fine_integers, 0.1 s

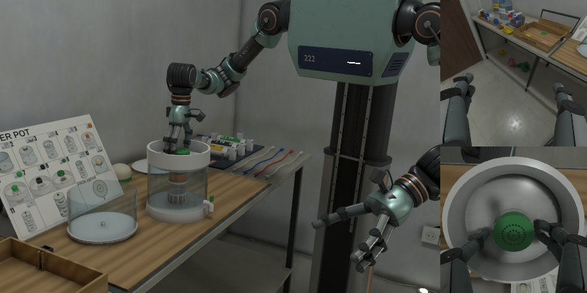R 356 -365 211, 0 -1 -100, 94 34 0, 81, tips 0 -50 145, 12 48 147, -12 48 147. L 565 294 232, 71 -44 -55, -54 -84 -2, 126, tips 0 75 145, 12 -74 147, -12 -74 147. Base. Camera 1259 621 597, -72 -65 -27, -68 73 5
35644,-36474,21102,18051,25661,-62,8102,0,-4976,14523,1152,4840,14659,-1151,4832,14672,56509,29417,23164,24566,-7317,13399,12610,0,7514,14544,1152,-7408,14653,-1151,-7408,14653,0,0,0

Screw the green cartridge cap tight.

35534,-36518,21116,11307,29267,-49,8186,0,-5001,14521,1152,4921,14644,-1152,4853,14674,56502,29426,23164,24571,-7326,13403,12610,0,7516,14544,1151,-7410,14652,-1152,-7410,14652,1,9,-1
